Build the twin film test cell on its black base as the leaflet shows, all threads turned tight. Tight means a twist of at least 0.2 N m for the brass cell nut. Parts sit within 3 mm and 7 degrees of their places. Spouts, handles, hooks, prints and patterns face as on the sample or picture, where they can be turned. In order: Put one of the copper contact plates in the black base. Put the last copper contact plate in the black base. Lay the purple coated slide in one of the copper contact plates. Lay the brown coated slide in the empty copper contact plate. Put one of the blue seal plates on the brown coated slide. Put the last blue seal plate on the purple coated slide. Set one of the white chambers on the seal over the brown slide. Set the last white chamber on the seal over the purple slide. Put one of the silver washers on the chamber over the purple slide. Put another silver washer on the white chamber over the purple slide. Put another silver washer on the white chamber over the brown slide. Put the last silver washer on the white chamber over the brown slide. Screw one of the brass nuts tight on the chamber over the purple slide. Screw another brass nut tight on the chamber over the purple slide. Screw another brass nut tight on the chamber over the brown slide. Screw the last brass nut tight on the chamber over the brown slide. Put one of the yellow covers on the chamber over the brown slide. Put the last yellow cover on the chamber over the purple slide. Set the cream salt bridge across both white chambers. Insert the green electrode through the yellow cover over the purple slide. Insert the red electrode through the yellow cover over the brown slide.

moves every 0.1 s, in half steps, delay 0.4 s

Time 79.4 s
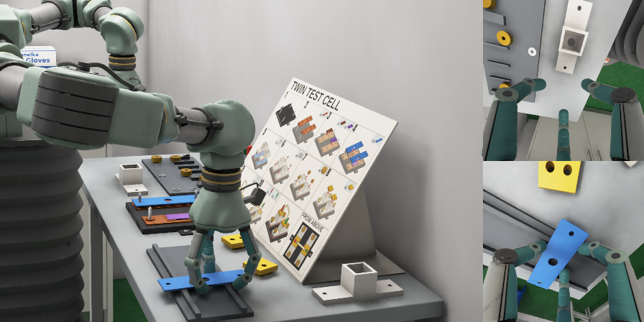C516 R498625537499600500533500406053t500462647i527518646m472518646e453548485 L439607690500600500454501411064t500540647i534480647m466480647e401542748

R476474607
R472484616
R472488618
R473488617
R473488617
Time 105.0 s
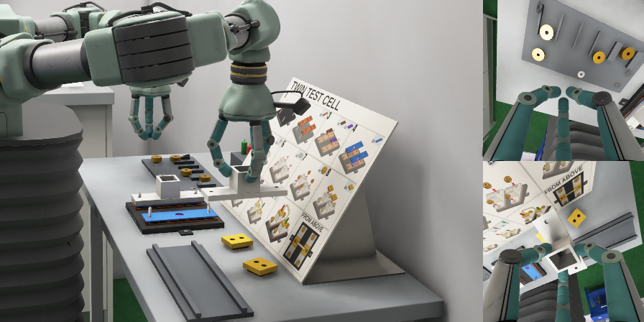C516 R505591573500600499435500424041t500471646i523514646m474514646e474533508 L454607695500600500593500464010t500513646i511493647m489493647e407553747

R422522603e543508600
R427528596
R435536584i489492495
R454542557
R475542529
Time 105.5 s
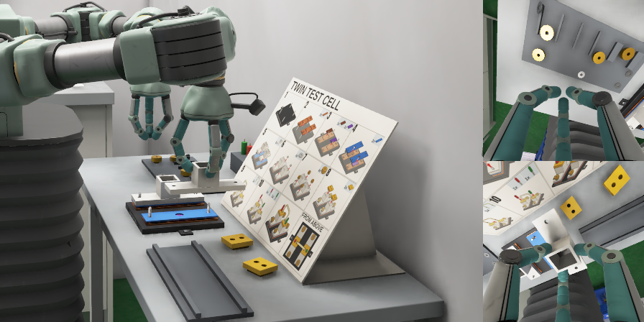C516 R486598600500600500435500424041t500470646i523514646m474514646e486535530 L454607695500600500593500464010t500513646i511493647m489493647e407553747

R491528508
hold
hold
hold
hold
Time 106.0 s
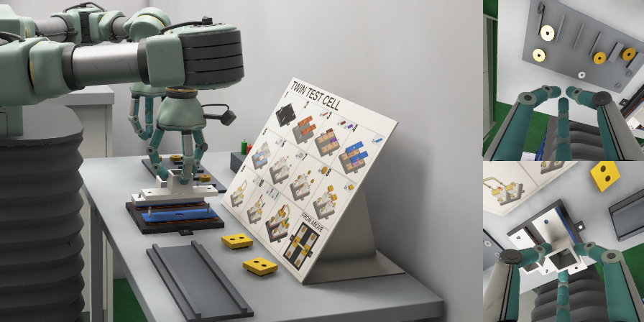C516 R477607613500600500435499424041t500470646i524513646m474514646e491540544 L454607695500600500593500464010t500513646i511493647m489493647e407553747

hold
hold
R502498496
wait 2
Ri490493496m514488493
hold
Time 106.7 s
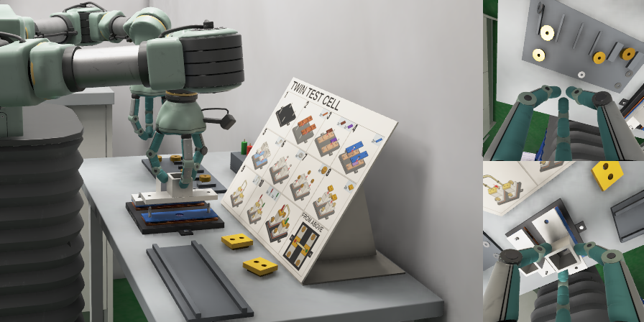C516 R477607612500600500435500424041t500470646i524513646m474514646e491541544 L454607695500600500593500464010t500513646i511493647m489493647e407553747

hold
R497498497
R497502497502500499500
R498506494
R498506494
R498506494503500500500
R497508497
R499508498
